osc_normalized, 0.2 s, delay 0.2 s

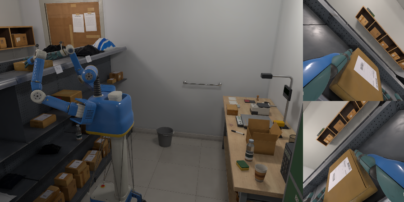R 567 -65 953, 33 92 -21, 83 -39 -40, 19, tips 56 104 74, 23 131 109, 3 145 111. L 566 76 953, 39 -89 -22, -80 -45 40, 17, tips 55 -104 74, 24 -128 110, 1 -142 113. Base. Camera -877 1727 1249, 24 -92 -32, -97 -25 -1

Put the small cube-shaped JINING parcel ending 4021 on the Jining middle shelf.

[-0.275, -0.019, 0.060, 0.000, 0.000, 0.000, 0.40, 0.000, 0.000, 0.000, 0.006, 0.008, -0.011, 0.000, 0.000, 0.000, -0.274, -0.001, 0.059, 0.000, 0.000, 0.000, 0.41, 0.000, 0.000, 0.000, 0.004, -0.017, -0.022, 0.000, 0.000, 0.000, 0.000, 0.000, 0.000]
